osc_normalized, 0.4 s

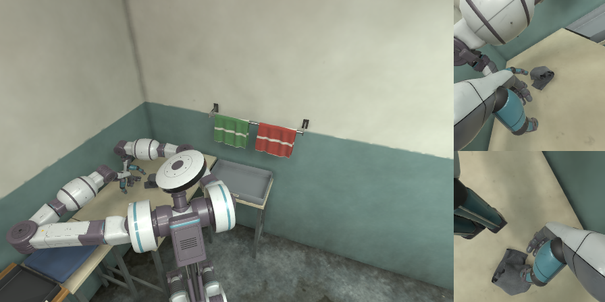R 728 220 874, -15 -71 -69, 13 67 -73, 44, tips 22 26 153, 30 90 154, 6 90 154. L 576 297 921, 0 0 -100, -89 46 0, 44, tips 22 -26 153, 30 -90 155, 6 -91 154. Base. Camera -735 39 2093, 77 -24 -59, -30 -95 1

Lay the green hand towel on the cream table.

[0.031, -0.004, 0.080, 0.202, -0.053, -0.078, 0.27, 0.000, 0.000, 0.000, 0.000, 0.000, 0.000, 0.000, 0.000, 0.000, 0.000, 0.000, 0.000, 0.000, 0.000, 0.000, 0.26, 0.000, 0.000, 0.000, 0.000, 0.000, 0.000, 0.000, 0.000, 0.000, 0.000, 0.000, 0.000]
